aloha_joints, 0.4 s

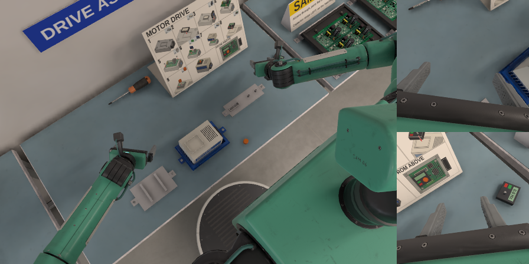R joints 33 62 -73 117 1 -73 -80, 529 -378 102, 66 -32 -68, -44 -90 -1, 61. L joints 59 61 -96 114 -136 29 27, 531 214 115, 44 -46 -77, -71 -70 1, 110. Torso joints 818. Base. Camera 174 228 1064, 27 -22 -94, -62 -79 1
[1.038, 1.071, -1.681, 1.989, -2.382, 0.502, 0.471, 1.00, 0.577, 1.084, -1.269, 2.040, 0.019, -1.272, -1.405, 0.55, 0.818, 0.000, 0.000, 0.000]

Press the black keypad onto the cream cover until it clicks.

[1.039, 1.072, -1.681, 1.990, -2.380, 0.503, 0.470, 1.00, 0.536, 1.056, -1.221, 1.951, 0.013, -1.429, -1.240, 0.55, 0.818, 0.000, 0.000, 0.000]
